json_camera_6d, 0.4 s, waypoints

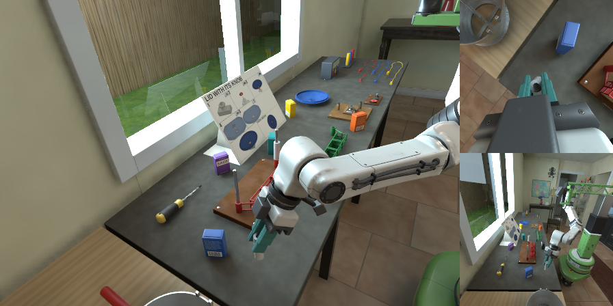R 62 201 609, -35 84 41, -24 -51 83, 21. Base. Camera 622, -10 -83 -54
{"arm": {"position": [0.062, 0.201, 0.609], "rotation": [-0.905, -0.195, -0.378, -0.236, -0.508, 0.828], "gripper": 0.021}, "base": [0.000, 0.000, 0.000]}

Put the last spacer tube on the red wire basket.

{"arm": {"position": [0.024, 0.058, 0.666], "rotation": [-0.932, -0.302, -0.201, -0.005, -0.545, 0.839], "gripper": 0.000}, "base": [0.000, 0.000, 0.000]}
